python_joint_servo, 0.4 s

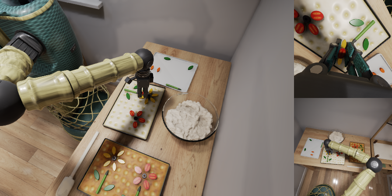R joints 124 44 53 112 -68 -74 38, 671 -199 80, -7 -2 -100, -31 95 0, 21. Torso joints 567. Camera 836 -698 802, -15 54 -83, 98 22 -4
arm.servo_j([2.163, 0.762, 0.927, 1.955, -1.193, -1.295, 0.665])
arm.gripper.move(0.021)
torso.move(0.567)

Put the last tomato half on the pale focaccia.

arm.servo_j([2.223, 0.967, 0.861, 2.027, -1.275, -1.373, 0.444])
arm.gripper.move(0.020)
torso.move(0.565)
